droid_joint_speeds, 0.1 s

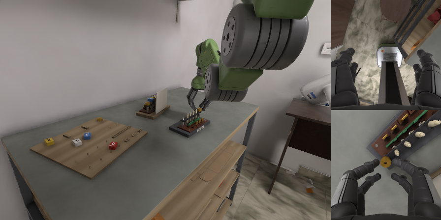R joints 83 14 25 70 132 133 29, 145 -687 73, 2 -6 -100, 94 33 0, 25, tips 18 -20 147, 18 20 146, -18 19 146, -18 -19 146. L joints -18 -22 86 55 107 163 -146, 452 79 190, 0 0 -100, 0 -100 0, 126, tips 18 74 147, 18 -74 147, -18 -74 147, -18 74 147. Torso joints 804. Base. Camera 190 102 357, 13 -92 -37, -99 -16 6

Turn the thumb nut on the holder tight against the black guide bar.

[-0.01, 0.01, 0.01, -0.03, 0.00, 0.02, -0.22, 0.80, 0.000, 0.000, 0.000, 0.000, 0.000, 0.000, 0.000, 0.000, 0.000, 0.000, 0.000, 0.000, 0.00, 0.00, 0.00, 0.00, 0.00, 0.00, 0.00, 0.00, 0.000, 0.000, 0.000, 0.000, 0.000, 0.000, 0.000, 0.000, 0.000, 0.000, 0.000, 0.000, 0.000, 0.000, 0.000, 0.00]
